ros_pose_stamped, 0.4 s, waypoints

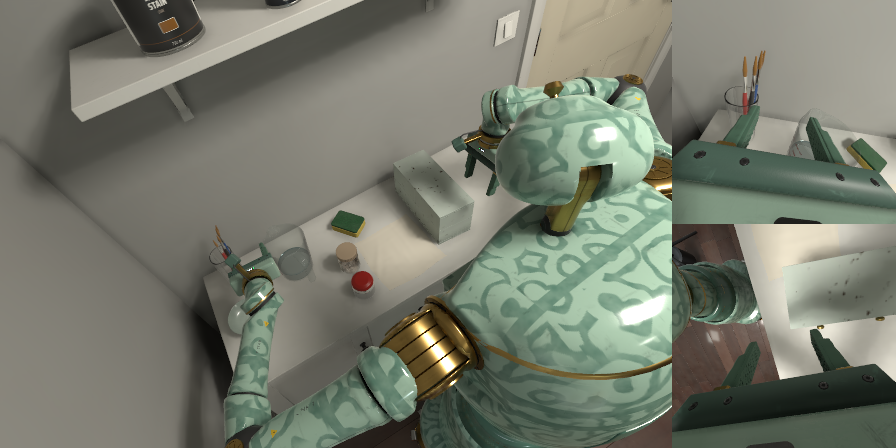R 372 -190 216, 1 14 -99, 100 -7 0, 70. L 577 395 194, 94 -11 -32, -11 -99 1, 65. Base. Camera -72 360 936, 61 -20 -77, -52 -84 -19
right_pose: {position: {x: 0.3716, y: -0.1897, z: 0.2162}, orientation: {x: -0.730, y: -0.680, z: -0.051, w: 0.051}}
right_gripper: {position: 0.0700}
left_pose: {position: {x: 0.5772, y: 0.3948, z: 0.1943}, orientation: {x: 0.811, y: -0.044, z: 0.582, w: 0.037}}
left_gripper: {position: 0.0654}
base: {forward: 0.0000, left: 0.0000, turn_left: 0.000}

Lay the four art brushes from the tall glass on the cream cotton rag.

right_pose: {position: {x: 0.3716, y: -0.1722, z: 0.2091}, orientation: {x: -0.729, y: -0.679, z: -0.060, w: 0.058}}
left_pose: {position: {x: 0.6123, y: 0.4638, z: 0.1740}, orientation: {x: 0.745, y: -0.046, z: 0.664, w: 0.042}}
base: {forward: -0.0001, left: -0.0001, turn_left: 0.000}
